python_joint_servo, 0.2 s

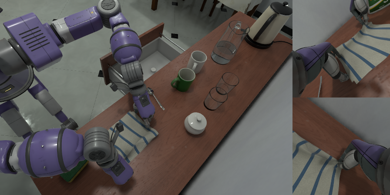R joints 131 -12 -94 45 -101 76 -121, 625 151 865, -24 3 -97, 97 2 -23, 0, tips 15 36 125, 17 50 125, 6 45 63, -10 43 55. L joints -5 104 34 111 81 -44 28, 535 344 860, 2 -1 -100, -98 17 -2, 47, tips 15 -4 124, 15 -87 125, 6 -43 74, -10 -40 66. Torso joints 280. Camera 728 101 1545, -32 41 -85, 70 71 8
right.servo_j([2.290, -0.213, -1.649, 0.786, -1.760, 1.320, -2.107])
right.gripper.move(0.000)
right.move_thumb(0.015, 0.036, 0.125)
right.move_index(0.017, 0.050, 0.125)
right.move_middle(0.006, 0.045, 0.063)
right.move_ring(-0.010, 0.043, 0.055)
left.servo_j([-0.080, 1.821, 0.585, 1.941, 1.413, -0.766, 0.484])
left.gripper.move(0.047)
left.move_thumb(0.015, -0.004, 0.124)
left.move_index(0.015, -0.087, 0.125)
left.move_middle(0.006, -0.043, 0.074)
left.move_ring(-0.010, -0.040, 0.066)
torso.move(0.280)

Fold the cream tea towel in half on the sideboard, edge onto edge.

right.move_thumb(0.016, 0.049, 0.120)
right.move_index(0.020, 0.035, 0.119)
right.move_ring(-0.010, 0.043, 0.056)
left.servo_j([-0.021, 1.828, 0.604, 1.972, 1.453, -0.844, 0.485])
left.gripper.move(0.046)
left.move_thumb(0.015, -0.006, 0.124)
